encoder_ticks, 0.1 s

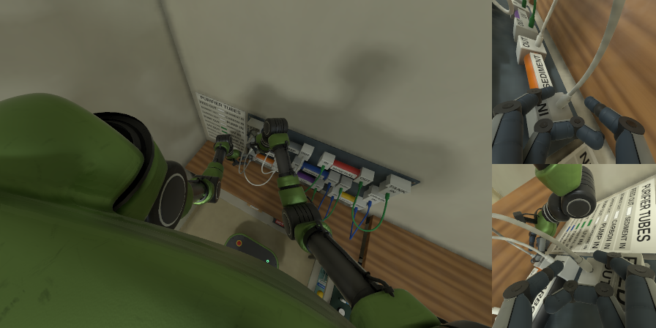R joints -40 33 74 13 -103 -10, 561 260 1114, 32 66 -68, 52 47 71, 15, tips 0 -24 146, 12 36 147, -12 -22 98. L joints 23 17 59 11 -81 -79, 566 288 883, 38 -67 -65, -46 47 -75, 14, tips 0 24 146, 12 -36 147, -12 22 98. Torso joints 806. Base. Camera 93 35 1795, 43 24 -87, 49 -87 0
1599,2421,2891,2190,880,1929,15,0,-24,146,12,36,147,-12,-22,98,2307,2240,2723,2173,1124,1154,14,0,24,146,12,-36,147,-12,22,98,806,0,0,2048

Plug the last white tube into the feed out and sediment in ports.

1589,2389,2932,2190,926,1987,15,0,-25,146,12,37,147,-12,-22,98,2307,2239,2724,2173,1123,1154,15,0,24,146,12,-36,147,-12,22,98,806,0,0,2048
